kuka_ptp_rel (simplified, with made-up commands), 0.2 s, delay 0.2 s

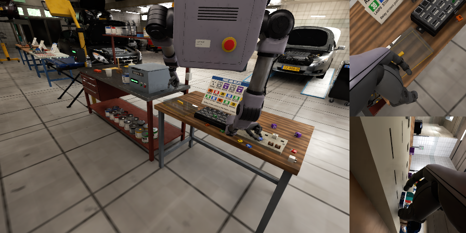R joints -7 -3 53 -83 -72 68, 283 -405 29, -43 -74 -52, 80 -58 15, 25, tips 13 18 124, 23 74 126, 5 43 74, -11 41 65, -27 37 59. L joints 55 -1 32 6 -90 -46, 598 259 217, -46 34 -82, -51 65 56, 24, tips 15 -20 124, 23 -73 125, 5 -44 74, -11 -40 66, -27 -38 59. Torso joints 664. Base. Camera -712 34 631, 88 13 -46, 16 -99 4

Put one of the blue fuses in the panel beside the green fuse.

R: PTP_REL {A1 0.14, A2 0.02, A3 -0.26, A4 -0.01, A5 0.03, A6 0.11}
R: GRIP(13.5)
R: SET_thumb({thumb_x -0.9, thumb_y 6.1, thumb_z 0.0})
R: SET_index({index_x -1.0, index_y -6.0, index_z 0.1})
L: PTP_REL {A1 -0.10, A2 0.02, A3 0.19, A4 0.00, A5 -0.10, A6 -0.01}
L: GRIP(23.6)
